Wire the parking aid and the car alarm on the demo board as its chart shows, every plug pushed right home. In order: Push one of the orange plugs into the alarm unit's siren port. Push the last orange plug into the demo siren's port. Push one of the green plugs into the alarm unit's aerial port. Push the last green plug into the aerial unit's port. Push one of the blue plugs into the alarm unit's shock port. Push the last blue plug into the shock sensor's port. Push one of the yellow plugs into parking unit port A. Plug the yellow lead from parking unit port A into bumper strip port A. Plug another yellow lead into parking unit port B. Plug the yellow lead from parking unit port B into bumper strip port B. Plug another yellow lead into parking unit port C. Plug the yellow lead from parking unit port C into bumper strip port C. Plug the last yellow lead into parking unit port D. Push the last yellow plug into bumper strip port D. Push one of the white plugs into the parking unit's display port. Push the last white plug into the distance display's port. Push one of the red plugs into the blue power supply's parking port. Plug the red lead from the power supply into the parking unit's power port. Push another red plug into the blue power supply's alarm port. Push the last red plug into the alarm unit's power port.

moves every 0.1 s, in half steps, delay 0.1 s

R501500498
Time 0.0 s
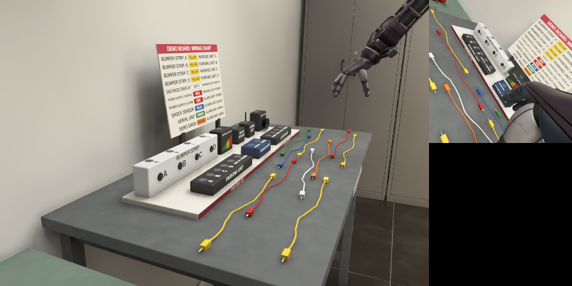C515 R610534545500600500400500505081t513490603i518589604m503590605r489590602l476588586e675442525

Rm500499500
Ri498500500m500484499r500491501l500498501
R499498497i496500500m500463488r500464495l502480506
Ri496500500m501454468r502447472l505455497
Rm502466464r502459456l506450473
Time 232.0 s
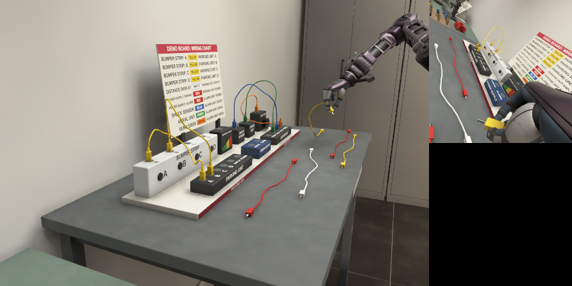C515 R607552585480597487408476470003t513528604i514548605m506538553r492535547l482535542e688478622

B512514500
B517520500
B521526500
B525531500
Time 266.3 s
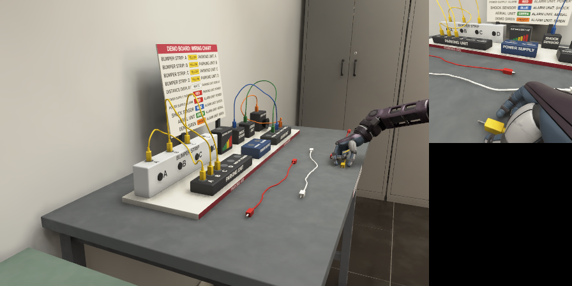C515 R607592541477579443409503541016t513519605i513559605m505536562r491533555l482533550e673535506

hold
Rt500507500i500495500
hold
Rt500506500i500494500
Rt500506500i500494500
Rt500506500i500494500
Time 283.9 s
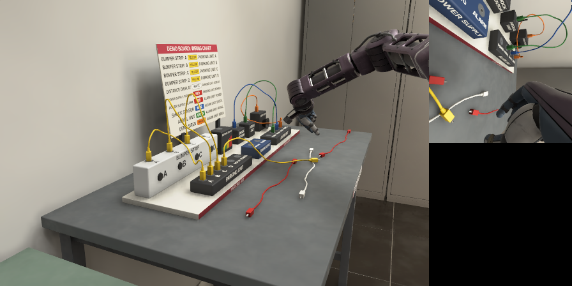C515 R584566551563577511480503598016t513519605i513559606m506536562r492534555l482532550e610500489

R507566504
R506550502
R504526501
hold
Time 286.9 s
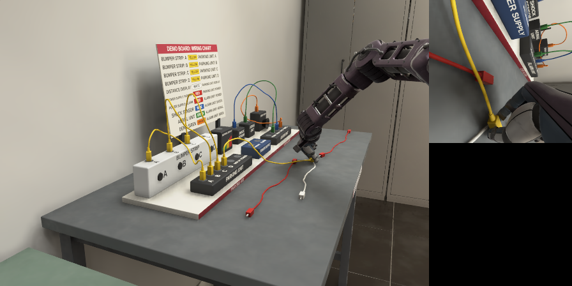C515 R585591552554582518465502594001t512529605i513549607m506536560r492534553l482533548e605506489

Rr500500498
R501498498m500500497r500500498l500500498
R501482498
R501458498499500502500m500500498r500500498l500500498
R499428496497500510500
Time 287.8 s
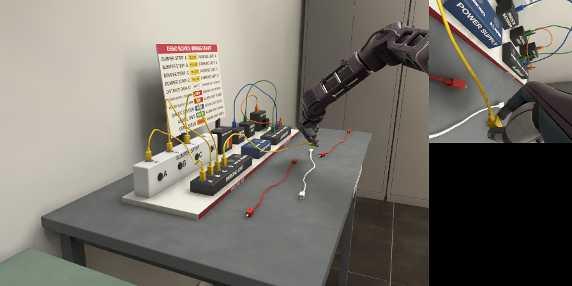C515 R584574549545588515463503593002t512529605i513549607m506537553r491535548l482533544e616493488

R463458406486498523500r500501499l500501499
R461470401486498523500
R461474401486498523500
R461476399488496523500
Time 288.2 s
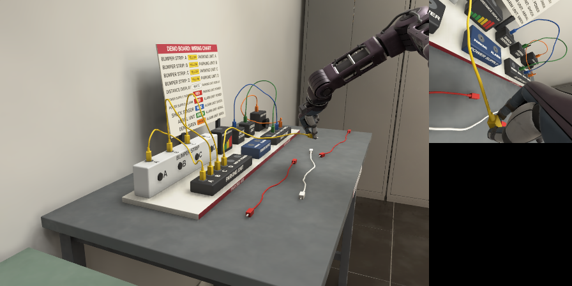C515 R577564531530595508461504592002t512529605i513549607m506538553r491535547l482534543e627485485

R460476398488496523500
R460478398486498523500
R460478398486498523500
R460478398486498523500e513512500
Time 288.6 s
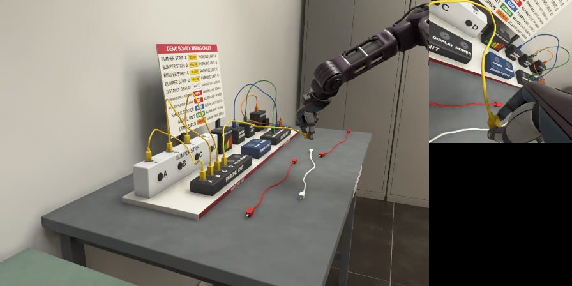C515 R569560513516599502458505591002t512529605i513549607m506538553r491536547l482534543e632483483

R460478398486498523500e508516502
R461478401487496521500e501516504
R462478403485496520500
R465482415480496515500
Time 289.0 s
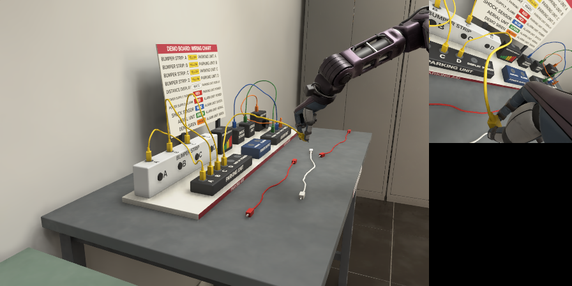C515 R560555490498600493455506589002t512529605i513549607m506538553r491536547l482534543e634485483

R468486431475496505500
R481492456481496500500
R492496480
hold
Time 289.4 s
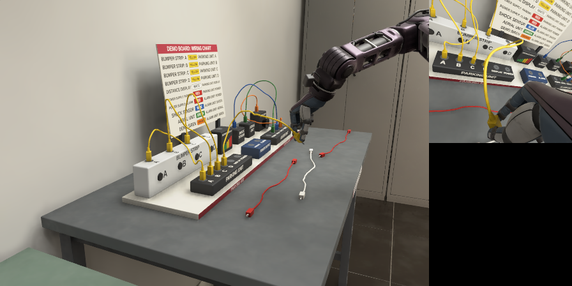C515 R554552476493598479453515587002t512529605i513549607m506538553r491536547l482534543e631488485

hold
hold
hold
hold
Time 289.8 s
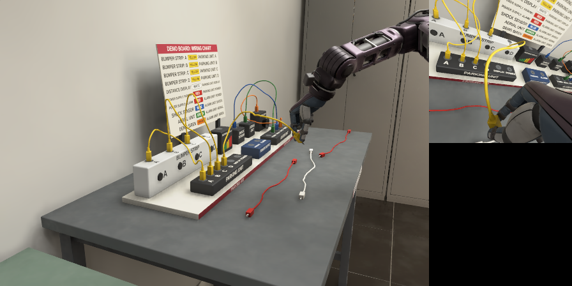C515 R554552475493597478452516587002t512529605i513549607m506538553r491536547l482534543e631488485

B499496500
B497488500
R499500502 B494479500
R501502504498500499500 B491470500
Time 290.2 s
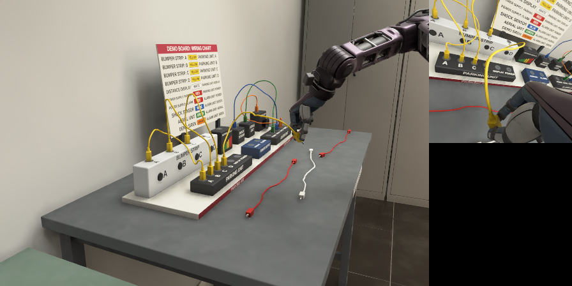C515 R554551477493597478452516587002t512529605i513549607m506538553r491536547l482534543e631488487

R501500503 B489462500
B488455500
B487450500
B485447500
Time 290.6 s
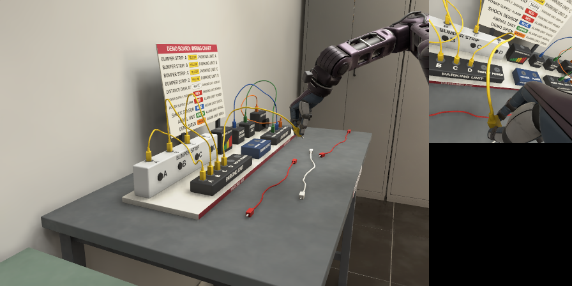C515 R557552491493597478452516586002t512529605i513549607m506538553r491536547l482534543e635487503

B484444500
B484443500
B485445500
B485447500
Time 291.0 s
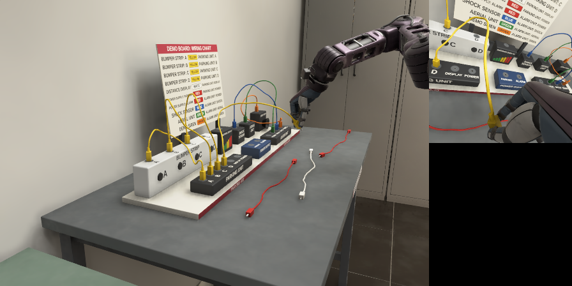C515 R562552519493597477452517586002t512529605i513549607m506538553r491536547l482534543e640487528

B486451500
B488456500
B490463500
B492470500
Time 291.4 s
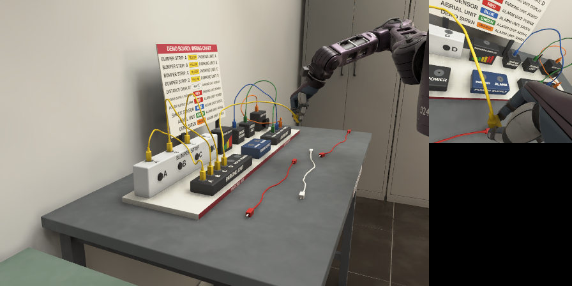C515 R567552541493597477452517586002t512529605i513549607m506538553r491536547l482534543e644487550

B494479500
B496488500
hold
hold
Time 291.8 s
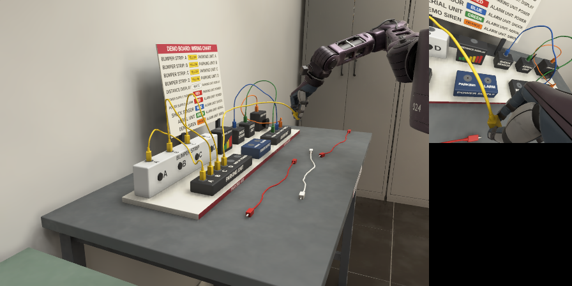C515 R569552551493597477452517586002t512529605i513549607m506538553r491536547l482534543e646487560

hold
hold
hold
hold
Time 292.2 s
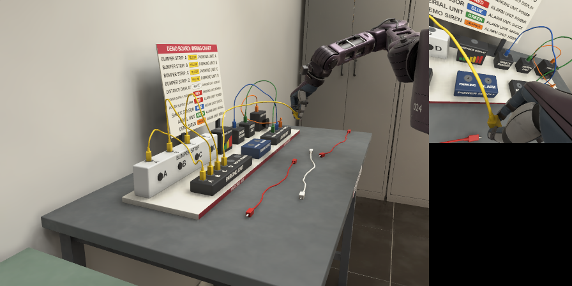C515 R569552550493597478452516586002t512529605i513549607m506538553r491536547l482534543e646487560

hold
hold
hold
R470494494504502512500
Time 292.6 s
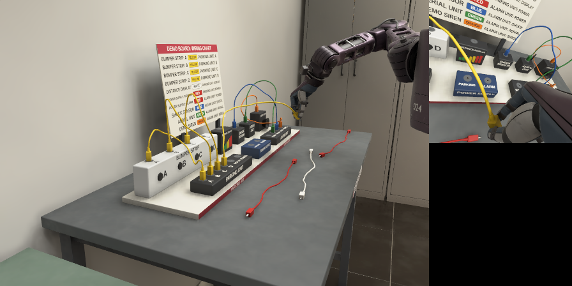C515 R569552550493597478452516586002t512529605i513549607m506538553r491536547l482534543e646487560

R439486493507504523500
R415482491503502530500
R404480492496500530500
R399482492491498529500
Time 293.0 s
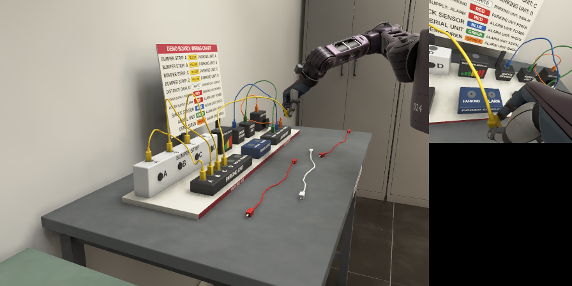C515 R558549550480596480452508587002t512529605i513549607m506538553r491536547l482534543e640491562

R397484494489498528500
R396486496489498528500
R396488497487498527500
R394492501487498527500
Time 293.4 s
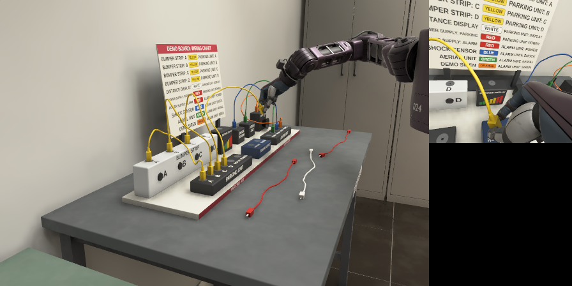C515 R536546549462588473450505586002t512529605i513549607m506538553r491536547l482534543e628498564

R394496501487496527500
R396498504489496528500
R396500504489498528500
R398504504487498527500
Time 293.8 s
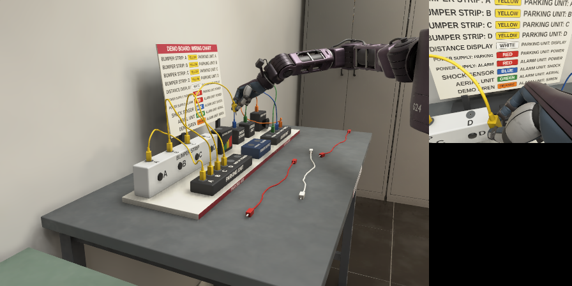C515 R517545549449578464447504585002t512529605i513549607m506538553r491536547l482534543e615505564

R400512503487498527500
R417528504489498526500
R438542503491500520500
R464546501494500513500
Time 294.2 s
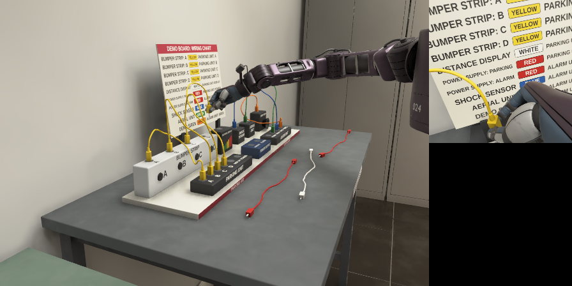C515 R493547550436562456444501583002t512529605i513549607m506538553r491536547l482534543e601513560

R484542499498500508500e482518490
R496526499
hold
hold
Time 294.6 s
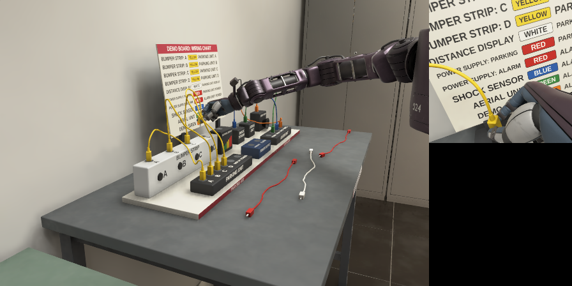C515 R488555550432557454444500583002t512529605i513549607m506538553r491536547l482534543e596517558

hold
hold
hold
R503498499
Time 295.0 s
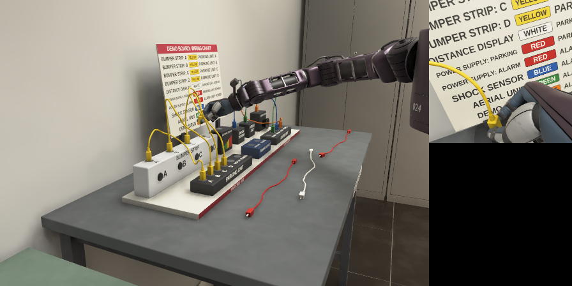C515 R488555550432557454444500583002t512529605i513549607m506538553r491536547l482534543e596517558

hold
R503498499
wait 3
R503502497
R504506495
R504508493
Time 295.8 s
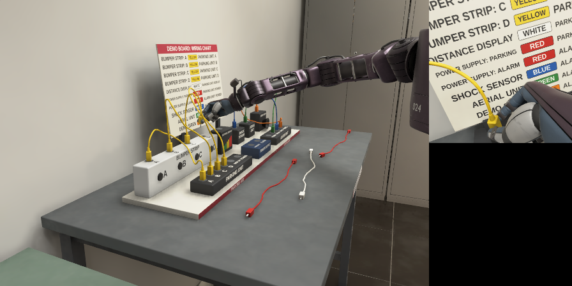C515 R488556550432557454444500583002t512529605i513549607m506538553r491536547l482534543e597517558

R504508493
R504508493
R504508493499500502500
R504508493
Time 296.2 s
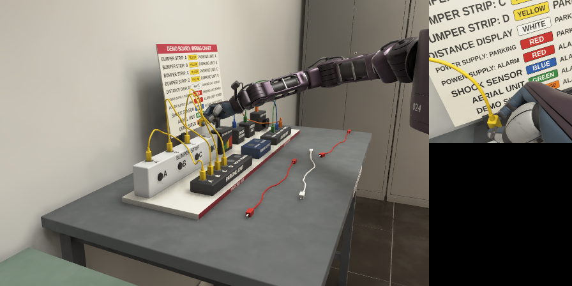C515 R489558549432557454444500583002t512529605i513549607m506538553r491536547l482534543e597518558

R504508495
R503510497
R503510499
R503510499
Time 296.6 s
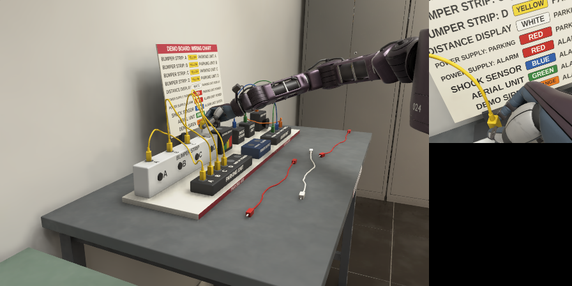C515 R490560548431556454444500583002t512529605i513549607m506538553r491536547l482534543e597519558

R501510498
R501510498
R501508496
R501506496
